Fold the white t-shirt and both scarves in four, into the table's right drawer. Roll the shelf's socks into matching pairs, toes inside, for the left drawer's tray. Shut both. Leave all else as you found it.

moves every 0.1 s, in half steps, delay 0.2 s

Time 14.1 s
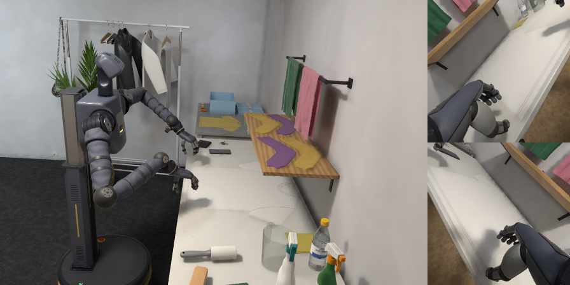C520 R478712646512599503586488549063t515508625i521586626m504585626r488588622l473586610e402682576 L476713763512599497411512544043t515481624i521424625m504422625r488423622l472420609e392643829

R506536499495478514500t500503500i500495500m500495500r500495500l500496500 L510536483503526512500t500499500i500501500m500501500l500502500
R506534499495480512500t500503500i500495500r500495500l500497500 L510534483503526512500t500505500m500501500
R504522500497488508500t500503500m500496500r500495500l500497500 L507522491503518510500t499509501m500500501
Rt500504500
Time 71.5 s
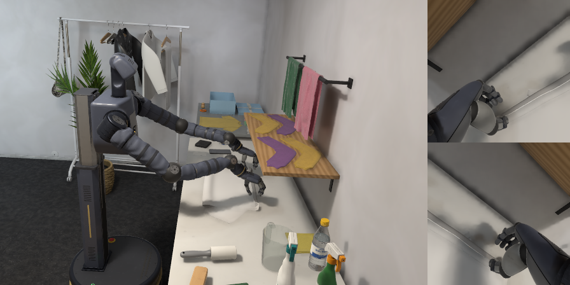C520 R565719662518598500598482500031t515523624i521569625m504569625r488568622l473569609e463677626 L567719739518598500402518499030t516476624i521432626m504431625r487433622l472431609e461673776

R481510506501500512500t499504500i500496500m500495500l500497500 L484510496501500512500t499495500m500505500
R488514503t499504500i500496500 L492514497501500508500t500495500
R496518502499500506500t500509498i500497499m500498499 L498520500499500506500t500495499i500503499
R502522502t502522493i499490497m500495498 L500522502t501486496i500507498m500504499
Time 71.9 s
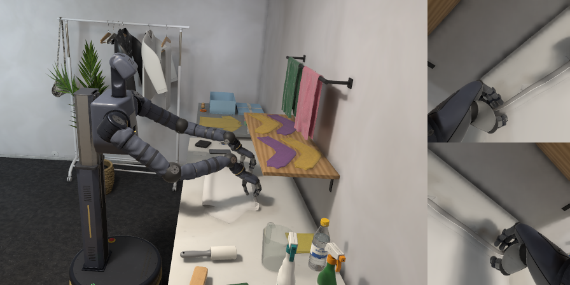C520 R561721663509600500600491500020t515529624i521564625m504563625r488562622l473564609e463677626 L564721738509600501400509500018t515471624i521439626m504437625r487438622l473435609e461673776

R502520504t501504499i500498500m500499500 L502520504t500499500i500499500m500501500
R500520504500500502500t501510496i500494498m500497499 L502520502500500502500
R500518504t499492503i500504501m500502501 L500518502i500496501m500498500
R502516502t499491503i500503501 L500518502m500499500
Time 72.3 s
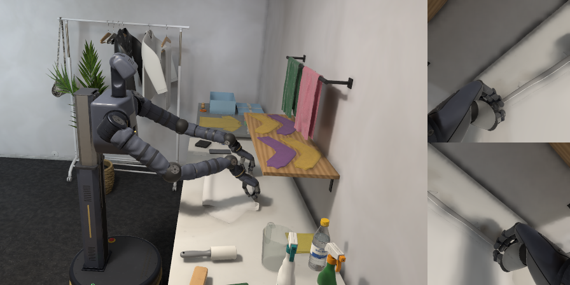C520 R561725663507600500600493500002t516542621i521558624m504560624r488562622l473564609e463677628 L563724738507600500400507500007t515463623i521442625m504440625r487438622l473436609e461673774

R500516502 L500518502
R500516502 L502518500
R500516502t500495501i500503501m500503501r500503500l500502500 L502516502t500503500i500497500m500497500r500497500l500498500
R500512502t500496500 L498512502
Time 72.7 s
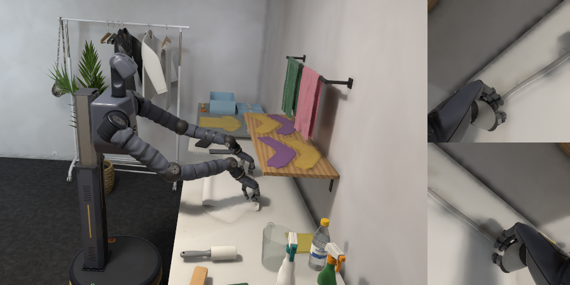C520 R561727663506600500600494500012t515534624i521561625m504561625r488562622l473564609e462678629 L563728738507600500400507500014t515467624i521439625m504439625r487438622l473436609e461674772

R496506504t500495500i500504500m500504500r500504500l500504500 L496506504t500504500i500496500m500496500r500496500l500496500
R494504503t500494500i500504500m500504500r500503500l500504500 L494504503500500502500t500505500i500496500m500496500r500497500
R494504501500500502500t500494501i500504500m500504500 L494506501t500507500i500495500m500495500r500496500l500496500
R496504502t500492500i500504500m500504500r500504500l500504500 L496506502t500508500i500494500r500496500l500496500
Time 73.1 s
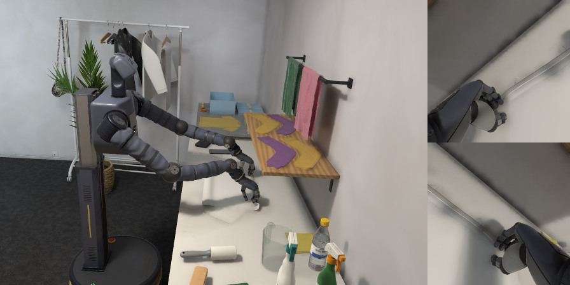C520 R560729663507600500600493500019t515530624i521564625m504564625r488565622l473567609e462678628 L563729738507600500400507500019t515470624i521436625m504436625r487435622l473433609e461675773

R496504502t500491500i500504500m500504500l500504500 L496504502t500509500i500493500m500496500r500496500l500496500
R494506501500500502500t500489500i500506500m500506500r500505500l500505500 L494504501500500502500t500510501i500492500m500494501r500496500l500496500
R494504503t501490500i500506500m500506500 L494504501t501511501i500492500m500494501r500495500l500495500
R494504503t501490500i500508500m500508500r500505500l500504500 L496504504t501510500i501493500
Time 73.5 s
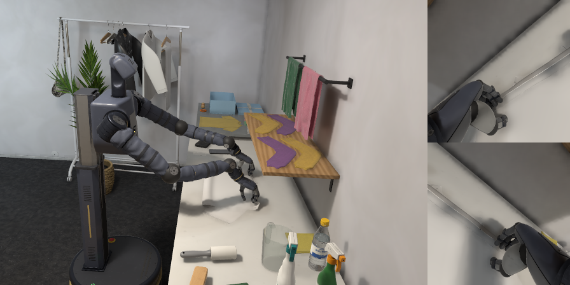C520 R559729663506600500600494500030t515524624i521568625m504569625r488569622l472572609e461679628 L562729738506600500400506500032t515477624i521429625m504431625r487430622l473428609e460675774

R496506504t501490500i500508500m500508500r500505500l500505500 L496506504500500502500t501510500i501492500m500495500r500495500l500495500
R496504504500500502500t500492500i501508500m500508500r500505500l500505500 L496506502
R496504502t500491500i501508500m500509500r500505500l500506500 L494504501t500508500i500493500m500495500r500495500l500495500
R496504502i501507500r500504500
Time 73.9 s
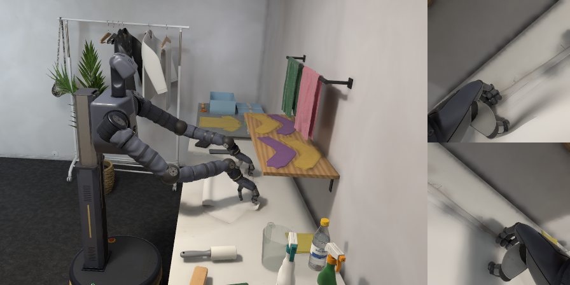C520 R558729663505600500600495500047t516515624i521577625m504577625r487575622l472577609e461679627 L560729738505600500400505499048t515486624i522421625m504425625r487425622l473423609e460675775

R494504501t500492500i500508500m500507500r500505500l500505500 L496506504500500502500t500508500i499494500m500495500r500495500l500495500
R494504503500500502500t500494500 L494506501
R496504504t500494500i500507499m500505500r500505500l500504500 L494506501t500507500i500494500m500495500r500495500l500496500
R496504504l500503500 L496506502i500495500l500497500
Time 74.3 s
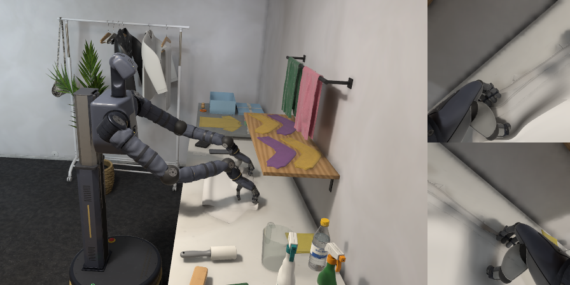C520 R556729663504600500600496500063t515507624i521585625m504585625r487581622l472583609e460680626 L559729738504600500400504499059t515492624i521416625m504419625r487419622l473417609e459676776

R496506502t500494500i500505499m500505500r500505500l500504500 L496506502t500506500i500494500m500495500r500495500
R496504502i500504500 L496506502l500498500
R496504502t499494500i500505500m500505500r500505500l501502500 L496506502500500502500t500506500i500494500m500495500r500495500l500495499
R494506501t499496500l500503499 L494506503
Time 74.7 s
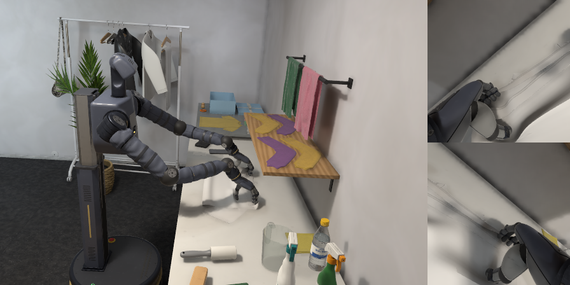C520 R555729663504600500600496500072t515503624i521590624m504590625r487586622l472589609e460681625 L558729738504600501400504499069t515496624i521411625m504414625r487414622l473413609e458676777

R494506503t499495500i500504500m500504500r500505500l500504498 L494504503t500506500i500494500m500495500r500495500l500495498
R496504504i500503501 L496504504t500504499
R496504504t500494499i500505500m500504500r500505500l500505498 L496504502t500506499i500494499m500495500r500495500l500496498
R494504503500500502500i500503500m500501500 L496506502
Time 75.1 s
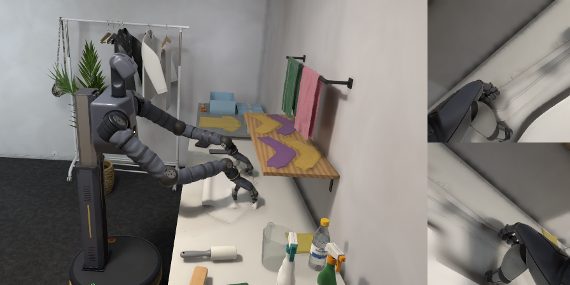C520 R554729663504600500600496500080t515500624i521595625m504595625r487591622l473591609e459681625 L556729738503600501400503499079t515501624i521406625m504409625r487409622l473409608e457677777

R494504501t500494500i500505500m500502501r500505500l499507497 L496506502t500506499i500494499m500496500r500495500l499493497
R496504502t500495500m500500501 L494504501
R496504504t500494500i500505500m500503501r500504500l499506497 L494504501t500506500i500495500m500496500r500496500l499493497
R494504503i500501500m500502500 L496504502t500505500i500498500m500496500r500497500
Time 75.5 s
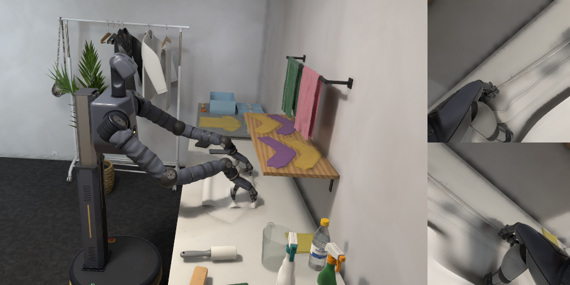C520 R552729663503600500600497500089t515494624i521600625m504597625r487596622l473594607e459682624 L555729738503600501400503499088t515505624i521400624m504405625r487404622l473407608e457677778

R494504501t501495498i500501500m500504499r500505500l500507497e491502465 L496504502t500505500i500501501m500496500r500496500l499494497
R496504502i500499500m500504499 L494504501t500504499i500502501m500496500r500496500l499495498e509494489
R496504502t500495498i500502500m500505500r500505500l499506497 L494506501t500505498i500499500m500495500r500495500l499494497
R494504503l499504498 L496504504498500502500
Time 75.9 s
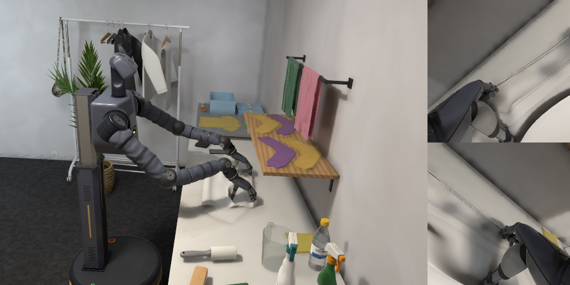C520 R551729663503600500600497500096t515490623i521602625m504600625r487601622l473598606e458682623 L554729738503600501400503499096t515511624i521397625m504401626r487400622l472402606e456677780

R494502503m500503500 L494504501
Rt500499499 Lt500502499m501498500
Rt500501500 Lt500500499
Rt500502500 Lt500499500
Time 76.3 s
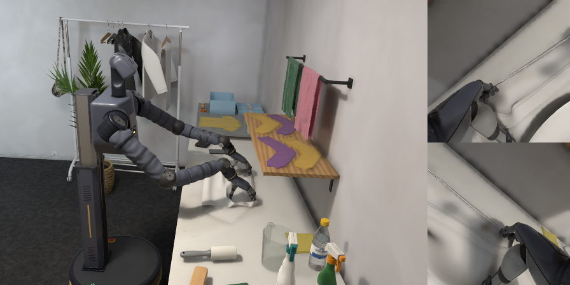C520 R550729663503600500600497500096t515487622i521604625m504604625r487605622l472603603e458683622 L553729738503600500400503499096t515514622i521396625m504397626r487395622l471397603e455677781

Rt501503501 Lt500498500
Rt500502502 Lt502498502
Lt502498502
R502504502 Lt501498501
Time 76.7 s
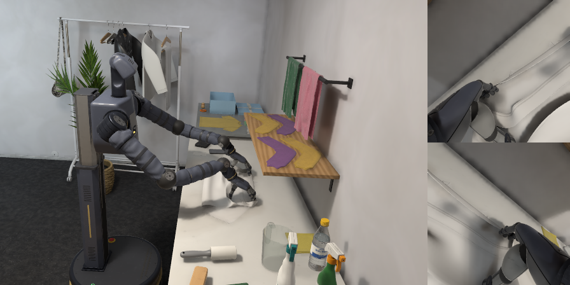C520 R550729663503600500600497500096t515489622i521604625m504605625r487605622l472603603e458683622 L553729738503600500400503499096t515513622i521396625m505396626r487395622l471397603e455677781

R504504504 Lt499498500
Lt498498500
L500504502
R500504502
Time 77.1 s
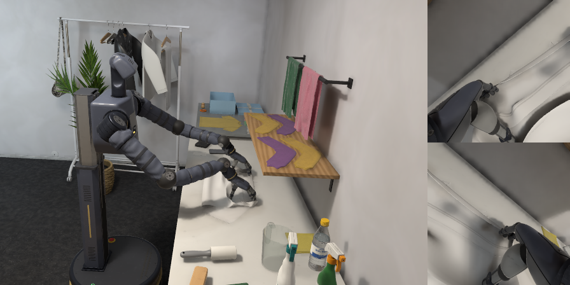C520 R550729663503600500600497500096t515489623i521604625m504605625r487605622l472603603e458682622 L553729738503600500400503499096t516511623i521396625m505396626r487395622l471397603e455677781

hold
L500504502
hold
Rt500501500
R500502502t500503501i500498501m500497500r500498500l500499501 L500502502t500498501i500502501m499501500r501501500l501502501
R500480502t500504501 L500482502m499502500r501502500
R500454502t500505501i500496500 L500454502t500496501i500504501
R502442504t500506501i500499500r500495500l500496502 L502442502t500496501m500500499r500505500l500503502
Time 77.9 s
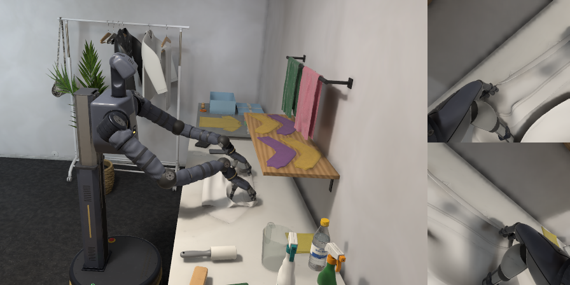C520 R550729663503600500600497500096t515490624i521603625m504603625r487604622l472602603e458682622 L552728738502600500400502499096t515509624i521397625m504396626r487396622l472398603e455677781

R500448502t500517503i500494502m500496501 L500448504t501479503i500511502m500504500
R496464502500498500500t500501500i500505499m500498500r500500499l500501499 L496464504500502500500t502461501i499520503m500510501r500504500l500503502
R490478499498496498500t500501499i500503499m500495500r500496500l501499500 L490480503500504498500t500502498i500502499m500505500r500503500l500503501
R476486496500494496500t500495498i500501499m500496500l501500500 L475486508500506496500t500514497m500504500r500504500l500502501
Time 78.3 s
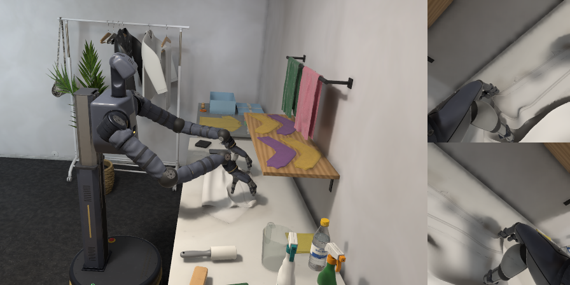C520 R550717663503600500600497500081t515502626i521596627m504600626r487599622l472599605e460679620 L552717738503600500400503499079t515496627i521405627m504399625r488401622l472402606e456674784

R463488492500494496500t500500499i500495499m500495500r500495500l500494503 L459488512500506496500t499510497i501504497m500514499r500515500l500507503
R449490489500494496500t500503500i500497500m500495500r500496500l500494503 L446490515498506496500t500504499i500502499m500506500r500506500l500504502
R443490488500494496500t500504500i500496500m500496500r500496500 L438492516498506496500t500501500i500500499m500501500r500500499l500499500
R437496486500494498500t500504500i500496500m500495500r500495500l500496502 L432496517498506496500t500501500i500498500m500498500r500498499l500501500e470502535
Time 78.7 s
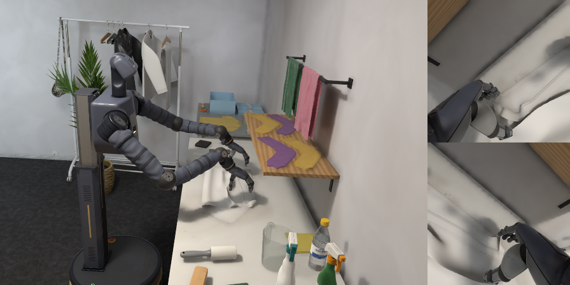C520 R544713661506600500600494504081t515499625i521596626m504595626r487595622l472597606e455682613 L546713739506600500400506503069t515495625i521411626m504411626r488411622l472406608e450675792

R437496486500494498500t499503500i500495500m500495500r500495500l500495502e449510421 L432500517498506496500i500503500m500503500r500502500l500503501
R439500486500494496500t499503500m500495500r500495500 L434502518498506498500r500505500l500504501
R443502488500494496500t500503500i500497500m500495500r500495500l500495501 L440502516500506498500t500497500i500505500m500505500r500505500l500504500
R445506489500496498500t500503500m500495500r500496500 L444506515500506498500t500496500r500504500l500502500
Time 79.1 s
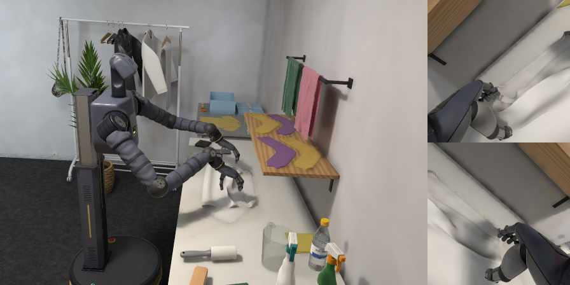C520 R531711658510600501599490509071t515504625i521591626m504589625r487589622l472591609e447685602 L532711743510600499401510507068t515495625i521412625m504412626r488411621l473411609e439675804

R449508489498496498500t500503500i500495500m500495500r500495500l500497500 L446510515498504498500i500505500m500504500r500505500l499500499
R451512491t500503500i500492500m500496500r500496500l500497500 L448512515498502498500t500497500m500503500l499498499
R448514493500498498500t500503500i500495500m500495500r500495500l500496500 L448514515498502498500t500497500i500505500m500505500r500505500l499497498
R449516491500496498500t500503500i500497500l500496500 L448518515500504498500t500496500l499495498
